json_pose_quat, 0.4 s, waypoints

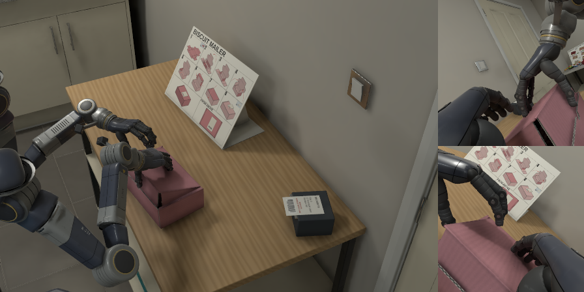R 472 -8 933, 8 13 -99, 91 39 13, 89, tips 14 -2 124, 21 101 124, 3 103 125, -13 98 122, -27 96 107. L 480 97 946, 31 -67 -68, -49 50 -71, 65, tips 16 -9 125, 21 -89 125, 4 -89 125, -13 -90 121, -28 -90 109. Base. Camera 126 -1195 2092, 33 68 -65, 90 -44 0
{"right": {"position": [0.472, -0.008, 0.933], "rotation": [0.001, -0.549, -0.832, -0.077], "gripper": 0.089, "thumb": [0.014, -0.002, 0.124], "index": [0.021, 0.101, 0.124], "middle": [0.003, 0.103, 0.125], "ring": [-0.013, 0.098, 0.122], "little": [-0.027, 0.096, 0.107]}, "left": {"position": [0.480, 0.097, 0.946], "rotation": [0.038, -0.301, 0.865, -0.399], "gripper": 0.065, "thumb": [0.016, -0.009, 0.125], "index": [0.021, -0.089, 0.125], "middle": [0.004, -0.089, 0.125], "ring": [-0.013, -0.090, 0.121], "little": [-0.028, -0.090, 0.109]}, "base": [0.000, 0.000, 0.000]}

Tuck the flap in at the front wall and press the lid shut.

{"right": {"position": [0.435, -0.018, 0.930], "rotation": [0.003, -0.570, -0.821, -0.029], "gripper": 0.079, "thumb": [0.015, -0.002, 0.125], "index": [0.021, 0.093, 0.126], "middle": [0.005, 0.092, 0.126], "ring": [-0.012, 0.097, 0.122], "little": [-0.028, 0.098, 0.106]}, "left": {"position": [0.478, 0.098, 0.939], "rotation": [0.035, -0.303, 0.865, -0.397], "gripper": 0.084, "thumb": [0.017, 0.009, 0.120], "little": [-0.028, -0.091, 0.109]}}
